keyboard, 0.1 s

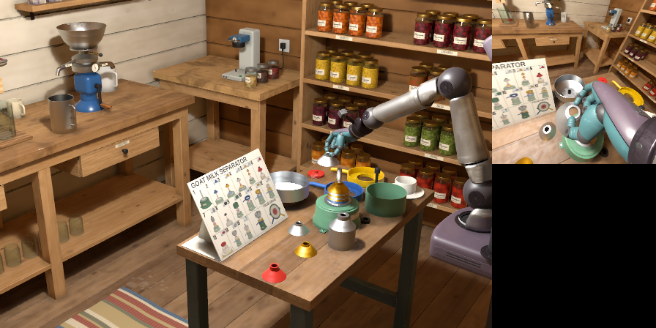R 304 873 2145, -49 87 -12, -24 0 97, 15, tips 17 25 107, 17 66 109, 7 45 62, -10 43 55, -22 41 51. Base. Camera 1178, 0 39 92, 100 0 0

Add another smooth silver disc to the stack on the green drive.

> d13 f8 w12 e1 x15
